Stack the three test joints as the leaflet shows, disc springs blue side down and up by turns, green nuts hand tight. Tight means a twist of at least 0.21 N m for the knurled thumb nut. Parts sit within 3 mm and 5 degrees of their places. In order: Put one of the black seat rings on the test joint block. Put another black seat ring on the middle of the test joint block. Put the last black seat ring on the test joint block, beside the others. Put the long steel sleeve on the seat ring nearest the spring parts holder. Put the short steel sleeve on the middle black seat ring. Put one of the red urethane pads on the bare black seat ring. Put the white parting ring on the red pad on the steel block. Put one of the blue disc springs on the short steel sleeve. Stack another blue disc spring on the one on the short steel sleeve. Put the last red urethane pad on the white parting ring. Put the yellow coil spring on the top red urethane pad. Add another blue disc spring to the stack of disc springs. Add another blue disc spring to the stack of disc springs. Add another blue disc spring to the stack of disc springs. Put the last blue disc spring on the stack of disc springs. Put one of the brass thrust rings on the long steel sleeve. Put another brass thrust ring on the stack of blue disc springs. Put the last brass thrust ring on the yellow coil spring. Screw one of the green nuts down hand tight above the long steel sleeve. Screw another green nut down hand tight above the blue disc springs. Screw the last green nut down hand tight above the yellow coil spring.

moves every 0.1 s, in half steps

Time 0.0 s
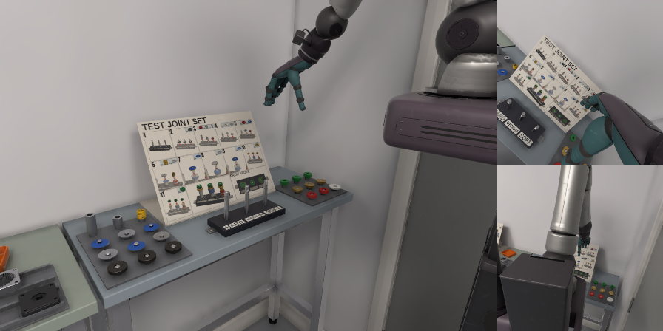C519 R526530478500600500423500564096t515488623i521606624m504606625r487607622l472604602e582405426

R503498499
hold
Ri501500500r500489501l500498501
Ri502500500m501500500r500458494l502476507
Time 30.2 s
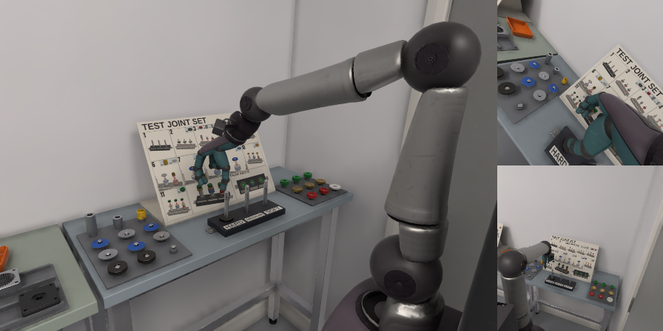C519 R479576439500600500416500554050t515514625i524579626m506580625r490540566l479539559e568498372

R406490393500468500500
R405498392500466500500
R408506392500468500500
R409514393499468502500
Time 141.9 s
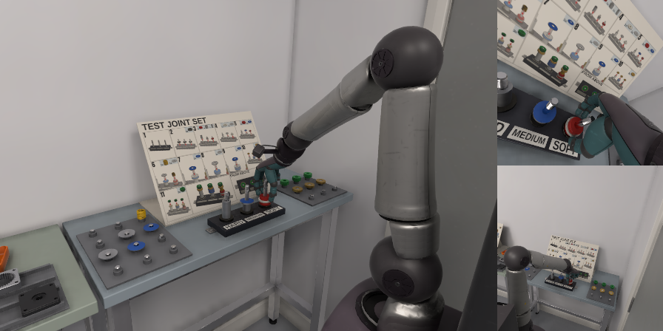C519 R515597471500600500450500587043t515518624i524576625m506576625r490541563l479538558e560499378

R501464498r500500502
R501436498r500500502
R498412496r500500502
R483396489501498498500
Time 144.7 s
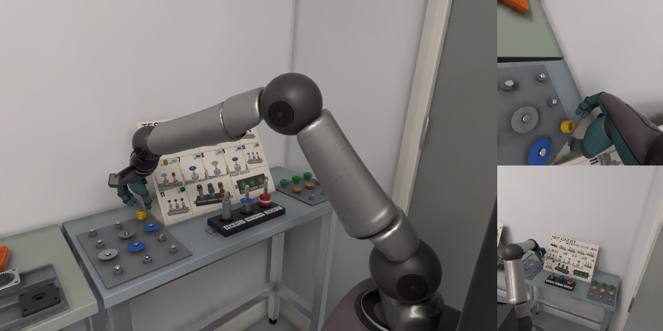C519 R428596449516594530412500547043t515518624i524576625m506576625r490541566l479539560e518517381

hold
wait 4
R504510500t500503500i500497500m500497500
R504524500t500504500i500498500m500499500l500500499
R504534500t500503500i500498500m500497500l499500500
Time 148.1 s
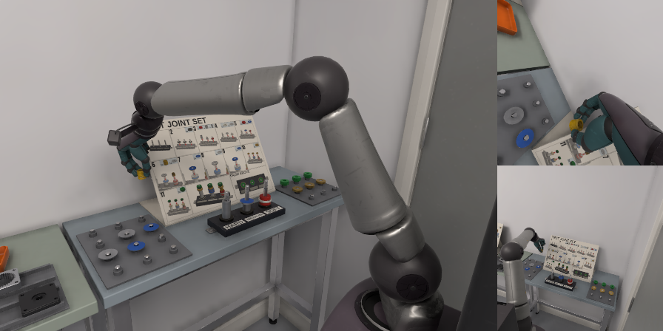C519 R433570445516594530413499549018t515531624i523564626m507564625r490542556l478541551e529510378

R609464436498508499500
R621486439498510499500
R630496452500510500500
R632500479500510500500
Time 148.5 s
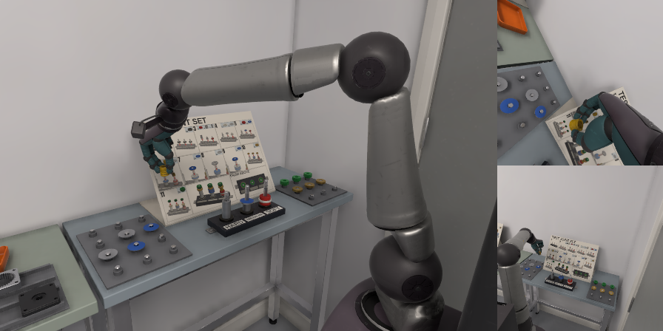C519 R449565436518594529415500553018t515531624i523564626m507564625r490543556l478542551e548501371

R633500511501510498500
R629502544499510497500
R624500566499510497500
R618500579498510499500
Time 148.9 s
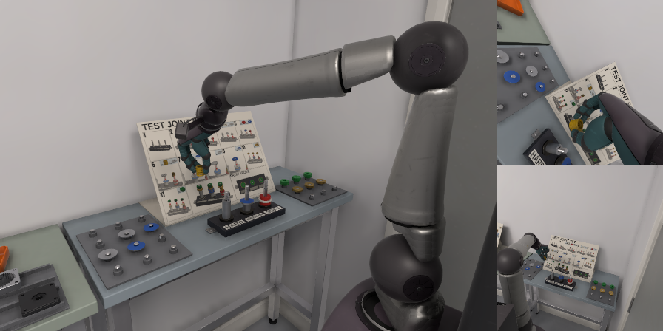C519 R474565440520594528419500558018t515531624i523564626m507564625r490543556l478542551e565498371

R614498586500510500500
R614500586500508500500
R613500588500508500500
R612506585500506500500
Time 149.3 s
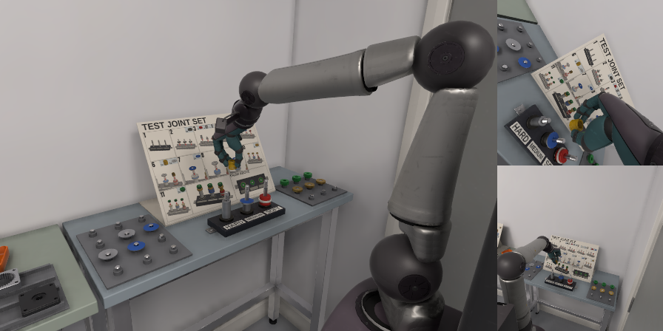C519 R493566454521594527422500563018t515531624i523564626m507564625r490543556l478542551e572498370

R610514584500506500500
R601532576
R585548563
R559556545
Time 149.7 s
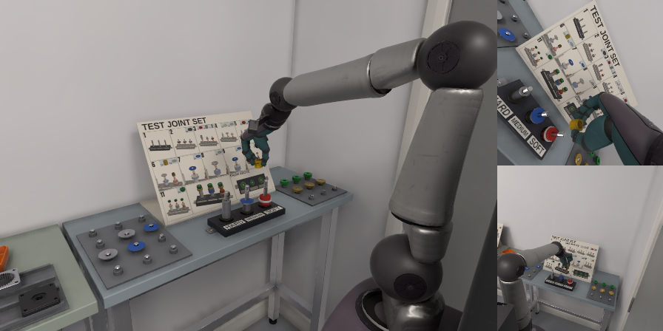C519 R509569466522594526423500564018t515531624i523564626m507564625r490543556l478542551e573498370

R533554526
R515540510
R505522503
hold
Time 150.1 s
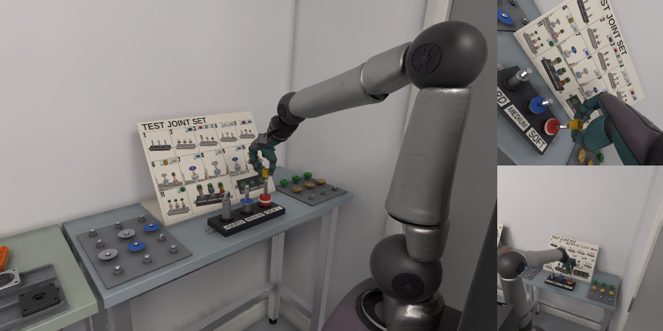C519 R514577471522594526424500565018t515532624i523564626m507564625r490543556l478542551e570498371

hold
hold
R501498498502500501500
R504502498503500507500
R505506496505500510500
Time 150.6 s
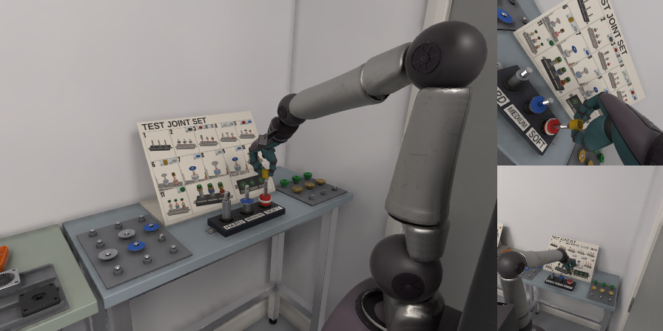C519 R515578471521594527424499565018t515532624i523564626m507564625r490543556l478542551e570498371

R507510497504500509500t500508498m499497499
R504510498
R502510501501500503500
R500510500
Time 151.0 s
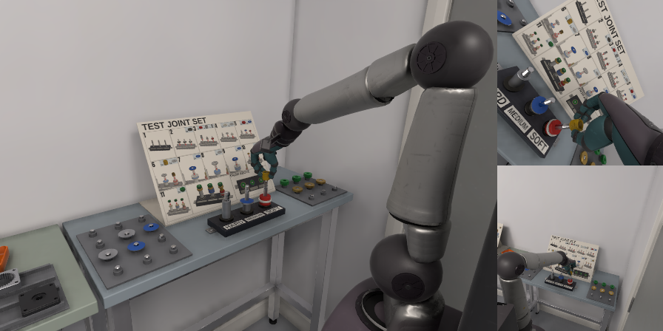C519 R515580471517594528424495564018t515531624i523564626m506564625r490543556l478542551e571498370

R500512500
R501510498
hold
hold
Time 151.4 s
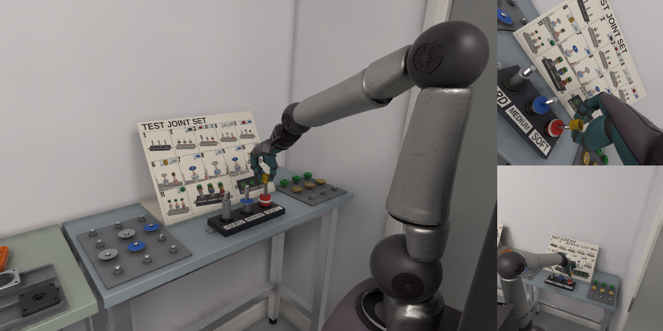C519 R515582471517594528424494565018t515531624i523564626m506564625r490543556l478542551e570498371

hold
R502512501
R502524501
R503542499
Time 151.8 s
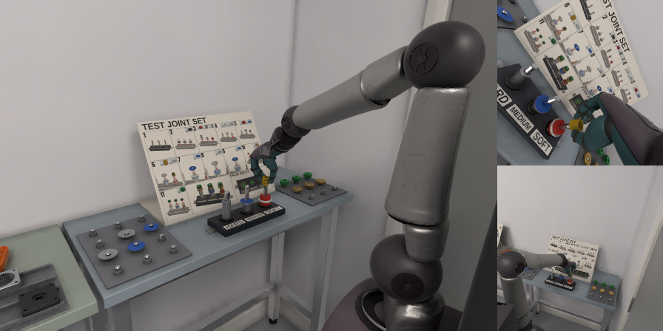C519 R515584471517594528424494565018t515531624i523564626m506564625r490543556l478542551e569498371

R501550498
R501548498
R502538501
R503522499
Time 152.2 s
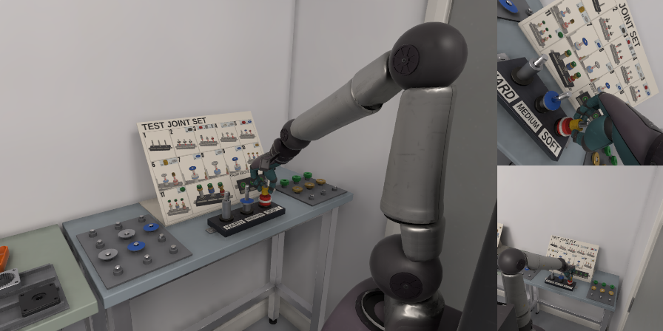C519 R515592471517594528424495564018t514531624i523564626m506564625r490543556l478542551e564499373

hold
R503502499
hold
hold
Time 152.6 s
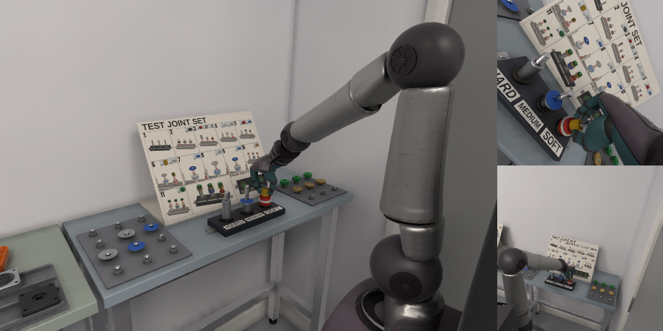C519 R515593471517594528424494564018t514532624i523564626m506564625r490543556l478542551e564499373

Rt500506499i500496499m500497500
Rt500502500i500498500m500499500
Rt500499500i500501500m500501500
R500500500t500497500i500503500m500503500
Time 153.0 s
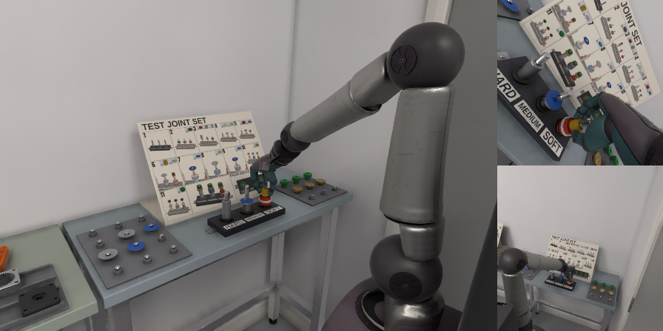C519 R515593471517594528424494564019t514531624i524564626m506565625r490543556l478542551e564499373

Rt500495500i500505500m500505500
Rt501493500i500506500m500506500r500500503l500499504
Rt501495500m500504500r500499504l500499503
Rr500498507l501498506
